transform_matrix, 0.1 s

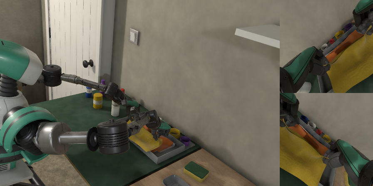R 618 -302 76, 12 5 -99, 99 10 13, 0, tips 15 38 123, 17 54 124, 7 45 62, -10 43 56, -22 42 51. L 628 -114 80, 13 -6 -99, -97 22 -14, 0, tips 16 -39 123, 17 -54 124, 7 -45 62, -10 -43 56, -22 -42 51. Base. Camera -253 -986 850, 65 62 -44, 73 -68 11
right matrix: -0.102 0.987 0.124 0.618 0.994 0.097 0.045 -0.302 0.033 0.128 -0.991 0.076; gripper: 0.000; thumb: 0.015 0.038 0.123; index: 0.017 0.054 0.124; middle: 0.007 0.045 0.062; ring: -0.010 0.043 0.056; little: -0.022 0.042 0.051
left matrix: -0.228 -0.965 0.126 0.628 -0.973 0.221 -0.064 -0.114 0.034 -0.137 -0.990 0.080; gripper: 0.000; thumb: 0.016 -0.039 0.123; index: 0.017 -0.054 0.124; middle: 0.007 -0.045 0.062; ring: -0.010 -0.043 0.056; little: -0.022 -0.042 0.051
base: 0.000 0.000 0.000

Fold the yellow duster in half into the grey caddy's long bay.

right matrix: -0.103 0.983 0.149 0.645 0.994 0.096 0.055 -0.303 0.040 0.154 -0.987 0.065; thumb: 0.016 0.047 0.120; index: 0.018 0.047 0.122; middle: 0.007 0.044 0.063; ring: -0.010 0.044 0.055; little: -0.021 0.042 0.051
left matrix: -0.229 -0.962 0.152 0.655 -0.973 0.220 -0.072 -0.114 0.035 -0.164 -0.986 0.068; thumb: 0.016 -0.045 0.120; index: 0.017 -0.048 0.121; middle: 0.007 -0.044 0.063; little: -0.021 -0.042 0.051
